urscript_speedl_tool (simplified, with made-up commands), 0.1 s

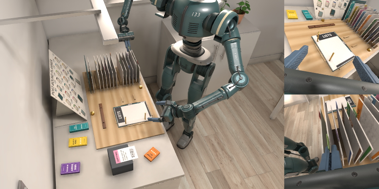R -77 1030 1435, 22 59 -77, -96 0 -28, 3. L 86 1050 889, -79 46 39, 41 -7 91, 110. Base. Camera 1199, 1 72 70, 100 -2 0

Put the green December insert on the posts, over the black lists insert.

right: speedl(in_tool([0.200, 0.001, -0.129, 0.01, 0.38, 0.04]), a=5)
right: rq_move(255)
left: speedl(in_tool([0.000, 0.000, 0.000, 0.00, 0.00, 0.00]), a=5)
left: rq_move(0)
set_base([0.000, 0.000, 0.00])
